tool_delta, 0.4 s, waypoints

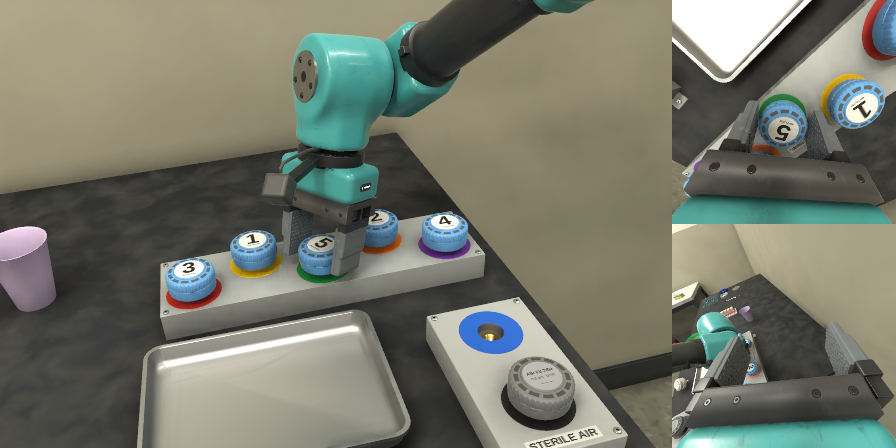R 181 136 786, -98 15 15, 16 8 98, 94. L -40 388 569, -16 97 -20, -79 0 62, 59. Camera 442, -3 53 85, 100 6 0

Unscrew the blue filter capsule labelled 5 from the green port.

R500500500 L500499499475500596500
